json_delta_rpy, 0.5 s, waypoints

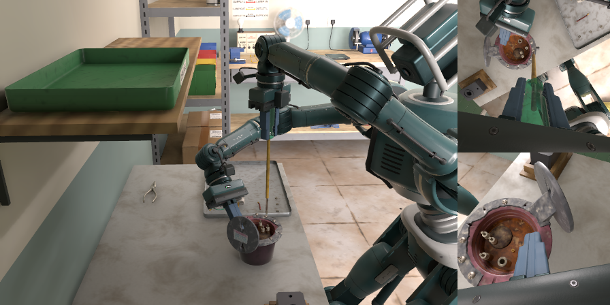R 495 40 100, -37 62 -69, 80 59 10, 0. L 419 -18 338, -1 -1 -100, -70 -71 1, 23. Base. Camera 568 956 703, -4 -92 -39, -100 5 -1

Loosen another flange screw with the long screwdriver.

{"right": {"position": {"x": 0.4, "y": -1.6, "z": -5.9}, "rotation": {"roll": -0.9, "pitch": 0.2, "yaw": -0.5}}, "left": {"position": {"x": 2.6, "y": 0.6, "z": -0.6}, "rotation": {"roll": -0.3, "pitch": -0.2, "yaw": -59.2}, "grip": 0.00}, "base": {"forward": -0.2, "left": -0.3, "turn_left": 0.0}}
